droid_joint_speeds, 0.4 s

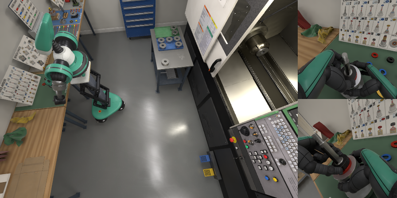R joints 17 36 -50 82 129 -34 -26, 397 -11 76, -31 88 -37, 94 33 0, 69, tips 15 7 124, 20 90 125, 4 91 125, -13 91 121, -28 89 109. L joints 28 24 -72 114 -12 -90 122, 400 -16 125, 32 -37 -87, -77 -64 -1, 27, tips 16 -18 124, 14 -75 125, 7 -44 66, -10 -40 58, -21 -39 53. Torso joints 429. Base. Camera -684 943 1361, -4 -43 -90, -99 13 -2

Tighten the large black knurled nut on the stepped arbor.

[0.00, 0.00, 0.00, 0.00, 0.00, 0.00, 0.00, 0.45, 0.000, 0.000, 0.000, 0.000, 0.000, 0.000, 0.000, 0.000, 0.000, 0.000, 0.000, 0.000, 0.000, 0.000, 0.000, 0.14, 0.35, -0.02, 0.14, 0.36, 0.62, -0.41, 0.87, -0.003, 0.024, 0.011, -0.002, -0.022, 0.012, 0.000, -0.003, -0.004, -0.002, -0.002, -0.001, -0.001, -0.002, -0.002, -0.002, 0.000, 0.000, 0.000]
